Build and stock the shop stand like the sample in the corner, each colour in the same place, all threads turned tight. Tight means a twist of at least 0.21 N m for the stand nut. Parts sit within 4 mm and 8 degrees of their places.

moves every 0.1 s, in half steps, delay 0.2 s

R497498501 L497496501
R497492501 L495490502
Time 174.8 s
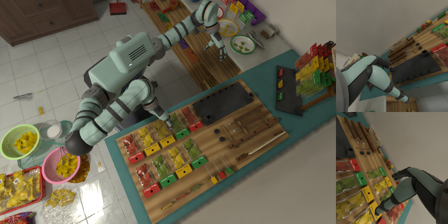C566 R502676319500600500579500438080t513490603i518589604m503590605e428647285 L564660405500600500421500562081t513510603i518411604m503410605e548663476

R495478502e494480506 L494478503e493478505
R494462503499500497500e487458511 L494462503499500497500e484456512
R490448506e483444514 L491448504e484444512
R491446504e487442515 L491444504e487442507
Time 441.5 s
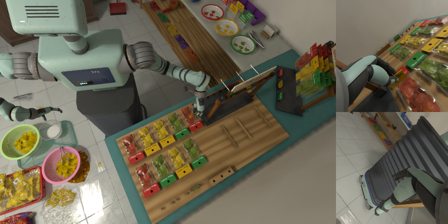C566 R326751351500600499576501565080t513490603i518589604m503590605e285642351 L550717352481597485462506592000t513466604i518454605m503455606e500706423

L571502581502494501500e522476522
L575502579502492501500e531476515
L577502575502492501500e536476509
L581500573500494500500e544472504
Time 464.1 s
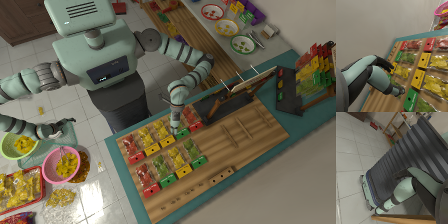C566 R351760334500600500547500588080t513490603i518589604m503590605e315651315 L514695317499600501497499600055t513495605i518427605m503427605e558667399

R501496503498500499500 Le503480504
hold
hold
hold
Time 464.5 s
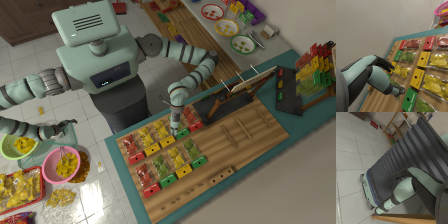C566 R351762334500600499547501588080t513490603i518589604m503590605e316651314 L514695318500600500497500600055t513495605i518427605m503427605e559663400

L510510499493496496500t500504500i500496500m500496500
L517520498485494489500t500509500i500490500m500490500
L523524499478492486500t500514499i500487499m500485500
L529528498473488483500t500513499i500489499m500487500
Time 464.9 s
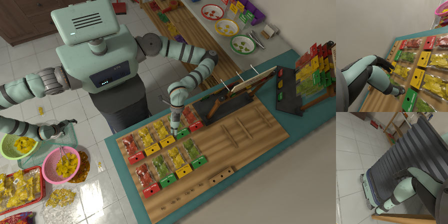C566 R351762334500600499547501588080t513490603i518589604m503590605e316651314 L516698317503600495494505600062t513498605i518423606m503423606e559665401

L531532494471488479500i500493499
R499498502 L531532490471490479500
L531528490471490479500
L531524490471492479500
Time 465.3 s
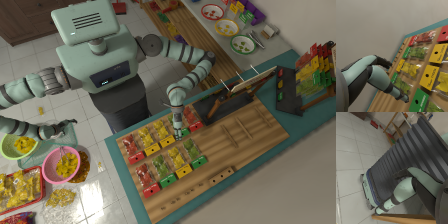C566 R351762334500600499547501588080t513490603i518589604m503590605e316651314 L524705314519595475489527596081t512510603i518411604m503410606e558675408

L531520494469494478500
L532516500469496478500
L531510506469502478500
L532506513471506479500e492512551
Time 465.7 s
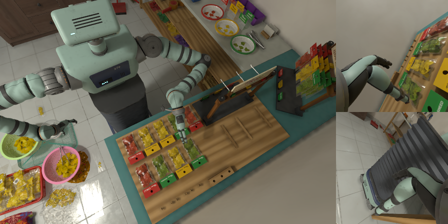C566 R351762334500600499547501588080t513490603i518589604m503590605e316651314 L530709312532585458490547588081t513511603i518411604m503410606e554685415

L531500522471510482500e496498557
L529496530472516480500
L524494539479524481500
L518492545485528482500
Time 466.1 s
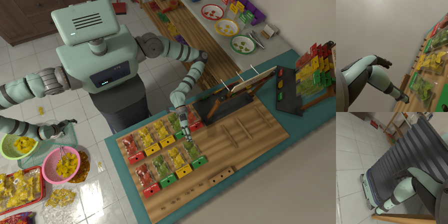C566 R351762334500600499547501588080t513490603i518589604m503590605e316651314 L538710316541566437505568574081t513511603i518411604m503410606e553686428

L511494545493532484500
L503498543501534487500
L495502538507532488500e493470542
L486504533514530487500
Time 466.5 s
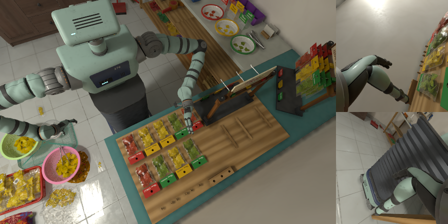C566 R351762334500600499547501588080t513490603i518589604m503590605e316651314 L540709325531558424530570565081t513511603i518411604m503410606e551679442

L478506527520530488500
L474506522521528491500
L473502519523526492500
L471500518525524491500
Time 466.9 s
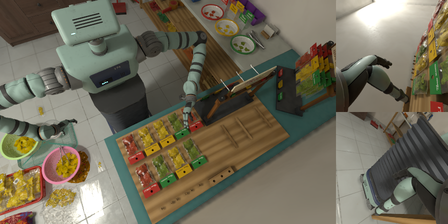C566 R351762334500600499547501588080t513490603i518589604m503590605e316651314 L536711331521564426548559565081t513511603i518411604m503410606e550673447

L472498517525524491500
L472498514526524494500e508480486
L473494512528524495500
L473492512529522493500
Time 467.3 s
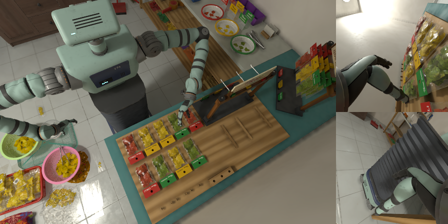C566 R351762334500600499547501588080t513490603i518589604m503590605e316651314 L530712335512577437563543564081t513511603i518411604m503410606e552665444

L475488509529522493500
L477486508531520494500
L478484506531518494500
L478482502531518494500
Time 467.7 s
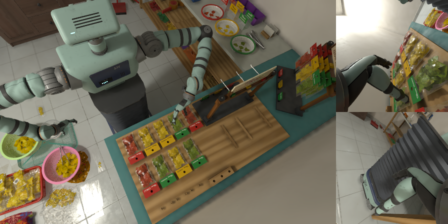C566 R351762334500600499547501588080t513490603i518589604m503590605e316651314 L524711337507590456577523560081t513511603i518411604m503410606e555659438

L480480498531518494500
L483480497529516493500
L488482498525512493500
L491486500518508496500
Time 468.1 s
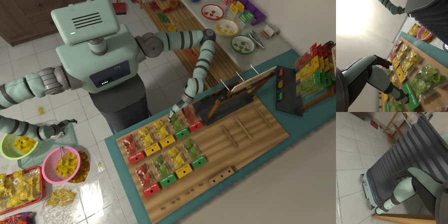C566 R351762334500600499547501588080t513490603i518589604m503590605e316651314 L520708338507596474584508553081t513511603i518411604m503410606e558659427

L495492502510504499500
L499496502503502499500
L499498502
hold
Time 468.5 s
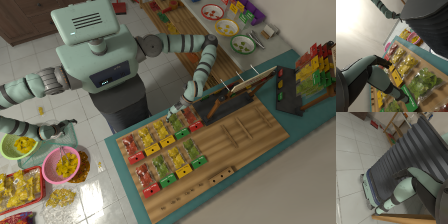C566 R351762334500600499547501588080t513490603i518589604m503590605e316651314 L519706337508599485587500549081t513511603i518411604m503410606e559659422

hold
Lt500503499i500496498m500499499
Lt500509496i500489494m500493496
Lt500515491i500483490m500485491
Lt500516488i500481486m500484489
Lt498512490
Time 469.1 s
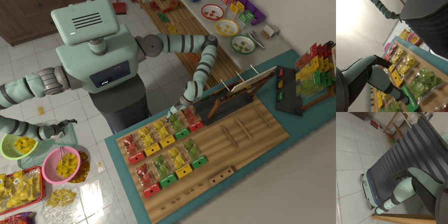C566 R351762334500600499547501588080t513490603i518589604m503590605e316651314 L518706337508599485587500549081t513519600i518404601m503404602e559660422

Lm500492493
Lt501503497m500495496
hold
Lt501498501i500502502m500503502
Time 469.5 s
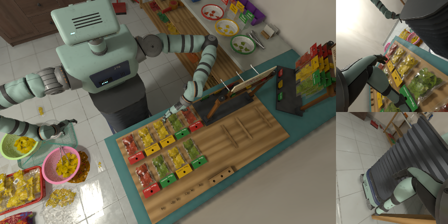C566 R351762334500600499547501588080t513490603i518589604m503590605e316651314 L518706337508599485587500549081t511530590i518391590m503392593e559660422

L503504495506504497500t500492506i500508507m500510507
L508516491512506495500t500489509i500511509m500512509
L512540502503502502500t500490508i500512509m500511509
L520560522493496508500i500512508m500510507
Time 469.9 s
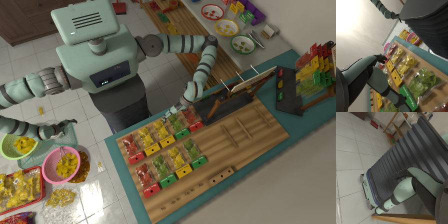C566 R351762334500600499547501588080t513490603i518589604m503590605e316651314 L519707336509599488588497547081t513527593i518394594m503396596e560661418

L539554545491494504500t500496502i500507504m500505503
L559540558493496501500t500496502i500506503m500505502
L571528553497498498500t500495503
L575518542500500496500t500499500i500502501m500503501
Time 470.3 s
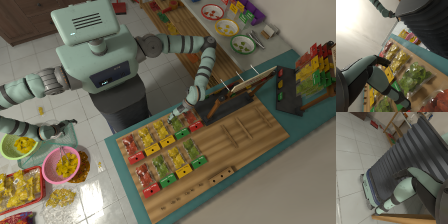C566 R351762334500600499547501588080t513490603i518589604m503590605e316651314 L526719342507599485587502549081t513518599i518407603m503406603e558661430

L564510529t500499500i500503501m500503501
L547504519t500498501i500498499m501500500
L524500511m500499500
hold
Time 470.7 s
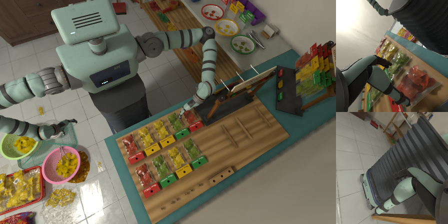C566 R351762334500600499547501588080t513490603i518589604m503590605e316651314 L541723350508598484587501549081t513515601i518412605m503410605e556658436

hold
hold
hold
hold
L500514500
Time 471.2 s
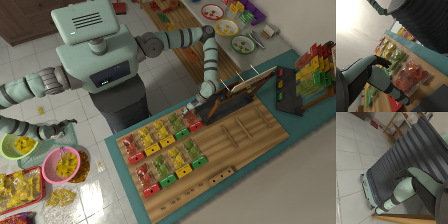C566 R351762334500600499547501588080t513490603i518589604m503590605e316651314 L542723351508598485587500549081t513513602i518409603m503408604e556657436

L498530499501500498500
L498538499
L500538500t500496501i500502501m500503501
L499532502t500495502m500502501
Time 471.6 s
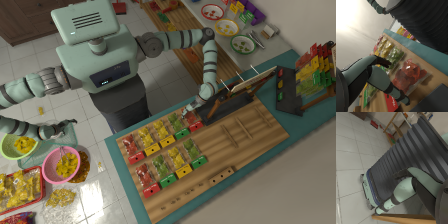C566 R351762334500600499547501588080t513490603i518589604m503590605e316651314 L542730351509599485587500549081t513513602i518409603m503408604e556661435

L499524502t500493502i500503501m500502500
L499512502t500497501i500504501m500504500
Lt500496501m500505500
Lt500498500i500504500m500506500
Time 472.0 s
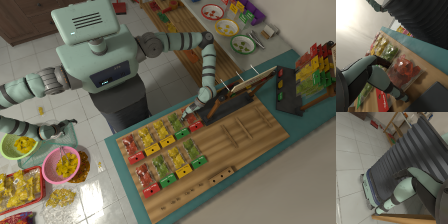C566 R351762334500600499547501588080t513490603i518589604m503590605e316651314 L542735351509598485587499549081t513508604i518413605m503411605e556665434

Li500507500m500506500
Lt500497501i500503501m500501501
Lt500492502i500503501
Lt500489502m500500501
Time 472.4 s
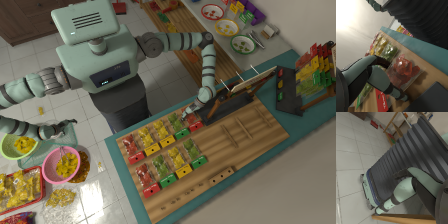C566 R351762334500600499547501588080t513490603i518589604m503590605e316651314 L542735351509598485587499549079t513508604i518416605m504416605e556665434

Lt500490502i500504501m500502500
Li500505502
Lt500493502i500506502m500503500
L499494502
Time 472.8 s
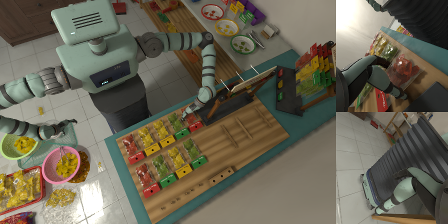C566 R351762334500600499547501588080t513490603i518589604m503590605e316651314 L542735351509598485587499549078t513505605i518415605m504415606e556665434

L499476502
L498454499
L491430492493502501500
L479416484484506500500
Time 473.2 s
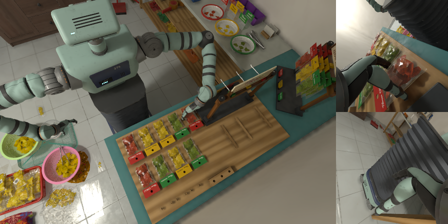C566 R351762334500600499547501588080t513490603i518589604m503590605e316651314 L542728350509598485587500549078t513506605i518415605m504416606e556662434

L466414474475508500500
L460418469466508499500
L466418467463510500500
L477416471462510502500
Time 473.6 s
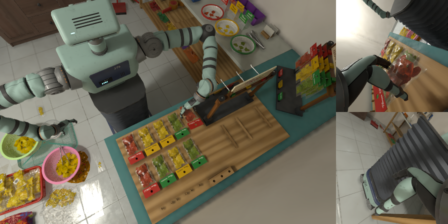C566 R351762334500600499547501588080t513490603i518589604m503590605e316651314 L536712344509594467589507544078t512506605i518415605m504416606e555654437

L488414480462510502500
L502412488463512500500
L517408498463512497500
L533408511463512496500e482490536
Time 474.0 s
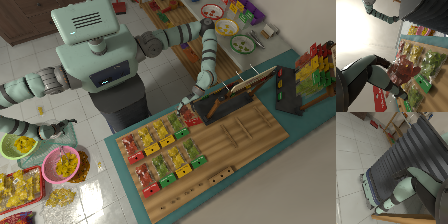C566 R351762334500600499547501588080t513490603i518589604m503590605e316651314 L533690338504580440593519532078t512506605i518415605m504416606e554649441

L545414530467512493500e481520547
L556422547468510491500
L561432564471506491500
L562446578474502490500t501492501i499505501
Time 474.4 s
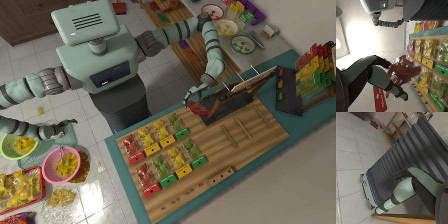C566 R351762334500600499547501588080t513490603i518589604m503590605e316651314 L542673343503564423596520520078t513506605i518415605m504416606e550652450

L560458586475500491500
L557466591476498489500
L557478594477496487500
L559490595479494488500
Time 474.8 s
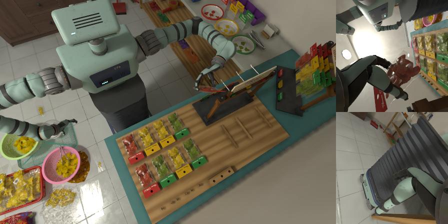C566 R351762334500600499547501588080t513490603i518589604m503590605e316651314 L556662364508546411598514516077t513505604i517415605m503416606e542666461

L561504592478492490500
L562518590476490489500
L565534585476488489500
L569546578479488488500
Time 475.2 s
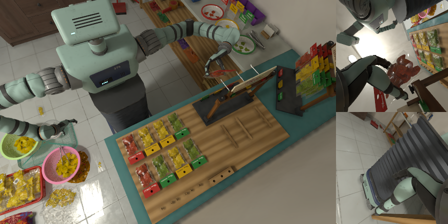C566 R351762334500600499547501588080t513490603i518589604m503590605e316651314 L570664383517528406598509520077t513505604i517415605m503416606e534675468

L571554570479488488500
L570562562478486490500
L569568553480484491500
L571574545481482489500
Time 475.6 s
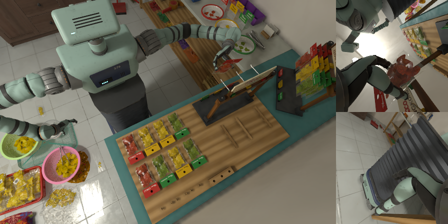C566 R351762334500600499547501588080t513490603i518589604m503590605e316651314 L583674396526512404596505526077t513505604i517415605m503416606e530683469

L573578534482482487500
L573580525482482487500
L576578513483478490500
L575574501484478491500
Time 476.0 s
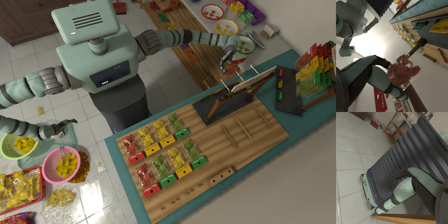C566 R351762334500600499547501588080t513490603i518589604m503590605e316651314 L600689403538495407593501537077t513505604i517415605m503416606e534688462

L561560493489482491500t499493502i500505501
L542542491494484494500
L521522496497490498500
hold
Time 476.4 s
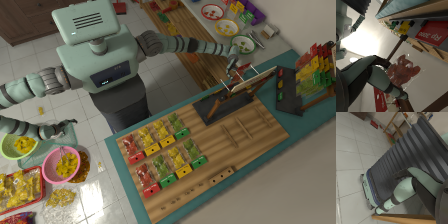C566 R352762334500600499547501588080t513490603i518589604m503590605e316651314 L614702402549483414587500549078t513506605i517416605m503416606e543691448

L499498502
hold
hold
hold
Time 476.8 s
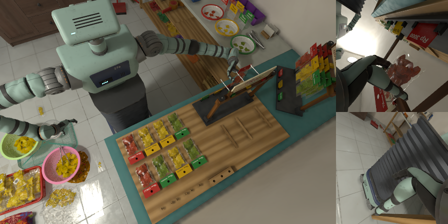C566 R351762334500600499547501588080t513490603i518589604m503590605e316651314 L615703402550482415586500551078t513506605i517415605m503416606e543691447

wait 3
L497496501
hold
L497496501
hold
L496482500504500500500
L495458497509500500500
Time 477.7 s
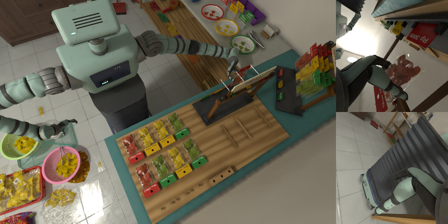C566 R351762334500600499547501588080t513490603i518589604m503590605e316651314 L614703402550483415586500551078t513506605i517415605m503416606e543691447

L493446496508498502500
L496444495
L501456494501500498500
L505474491
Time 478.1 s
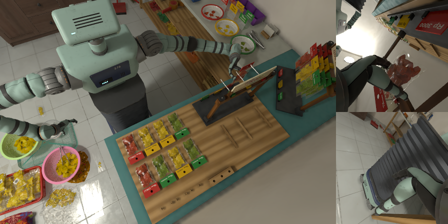C566 R351762334500600499547501588080t513490603i518589604m503590605e316651314 L614693401551488415586499552078t512506605i517415605m503416606e540689453

L507488488
L509496484
L514498476
L521498463
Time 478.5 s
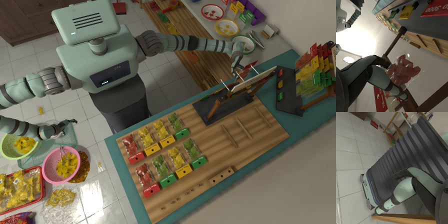C566 R351762334500600499547501588080t513490603i518589604m503590605e316651314 L616691398551487415586498551077t512506605i517415605m503416606e542688451

L525498455
L528498454
L523498463
L514500476
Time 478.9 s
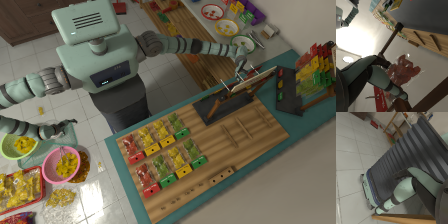C566 R351762334500600499547501588080t513490603i518589604m503590605e316651314 L621691389551487415586498551077t513506605i517415605m503416606e548686442

L507500488
hold
hold
hold
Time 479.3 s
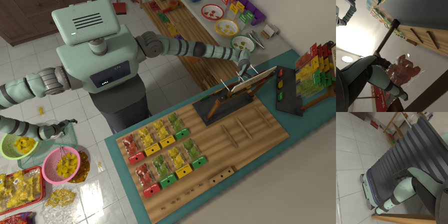C566 R351762334500600499547501588080t513490603i518589604m503590605e316651314 L624692385551487415586498551077t513506605i517415605m503416606e551685437

L499502502
L501506503t500495501i500503501m500501500
Lt500498500i500501500
Lt500501500i500499500m500499500
Lt500501500i500499500m500499500
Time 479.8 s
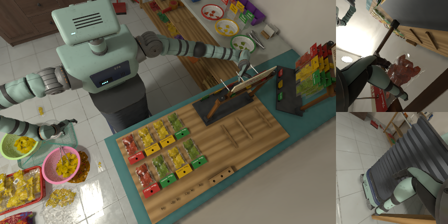C566 R351762334500600499547501588080t513490603i518589604m503590605e316651314 L624693385551487415586498551078t512506605i517415605m503416606e551684436

L497498501499500502500t500501500i500498500m500498500
Lt500502499i500498499m500497500
L499496502500500500500t501505498i500495498m500494499
L494496510m500494498
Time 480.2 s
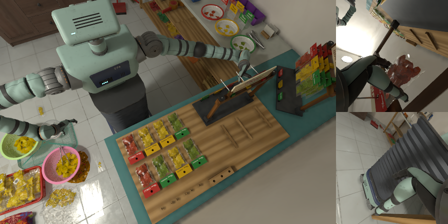C566 R351762334500600499547501588080t513490603i518589604m503590605e316651314 L624693385551488415586499551081t512508604i518413605m503414606e551684436

L486496522
L477496537t500502499
L470496550e470520550
L464496560
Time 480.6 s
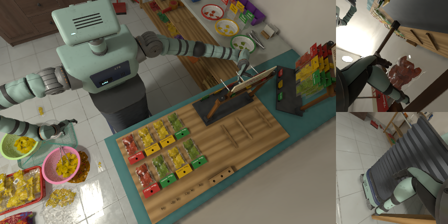C566 R351762334500600499547501588080t513490603i518589604m503590605e316651314 L622693388551488415586499551081t513512602i517411604m503408604e548686441

L462496564
L468496553
L476496539
L486496522
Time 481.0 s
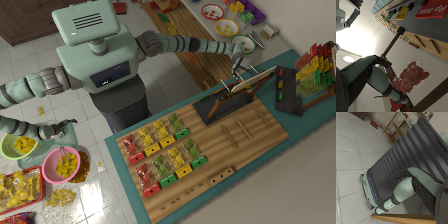C566 R351762334500600499547501588080t513490603i518589604m503590605e316651314 L615693401551488415586499552081t513513602i517410604m503408604e541689453

hold
hold
hold
Li500498499
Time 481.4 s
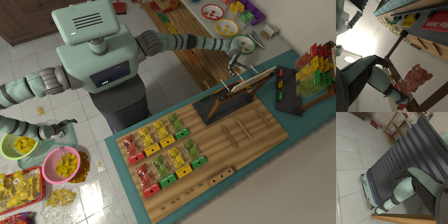C566 R351762334500600499547501588080t513490603i518589604m503590605e316651314 L613693405551488415586499551081t513513602i518410604m503408604e539689455

hold
hold
L482506499506502501500
L467518493514506503500
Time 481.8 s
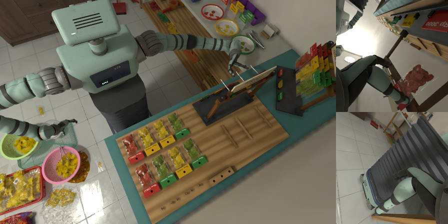C566 R351762334500600499547501588080t513490603i518589604m503590605e316651314 L613693405551488415586499551081t513513602i517411604m503408604e539689455

L454530479521508507500
L445540462528510511500
L440544455532510513500
L435542452532510513500e476510519
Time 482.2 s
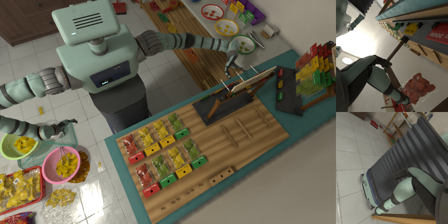C566 R351762334500600499547501588080t513490603i518589604m503590605e316651314 L605699401547501412588496547081t513513602i517411604m503408604e534690461

L432540450532508516500
L431538452532508516500
L427536450533508514500
L424532448533506514500
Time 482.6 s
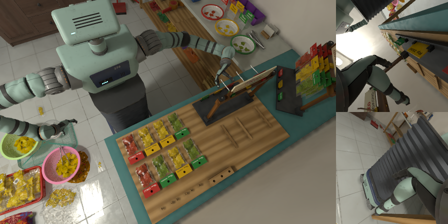C566 R351762334500600499547501588080t513490603i518589604m503590605e316651314 L591710390540527413591496541081t513513602i517411604m503408604e529692465

L421530449532504516500
L419528448532504516500
L418522450532502516500e512490495
L416518449532502516500
